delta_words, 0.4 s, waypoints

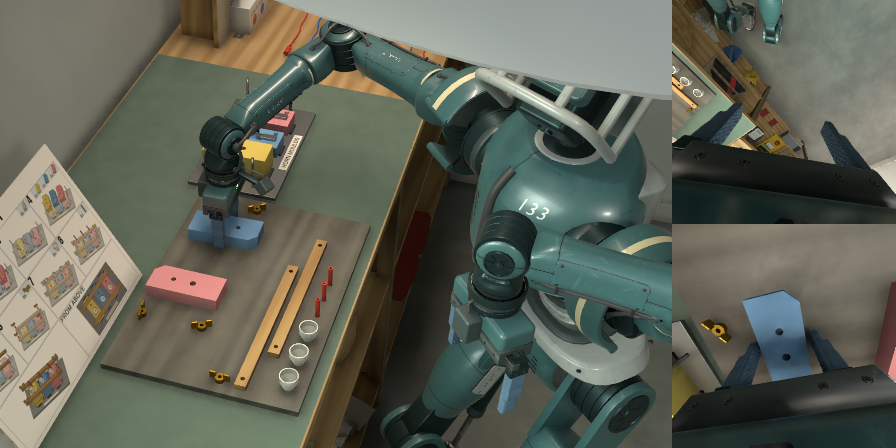R -159 1302 1450, 0 100 0, -22 0 -97, 69. L 216 991 855, 0 100 0, 42 0 -91, 110. Base. Camera 1336, 2 66 75, 100 -4 0

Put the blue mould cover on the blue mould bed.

R up 2 close 23 B500500500
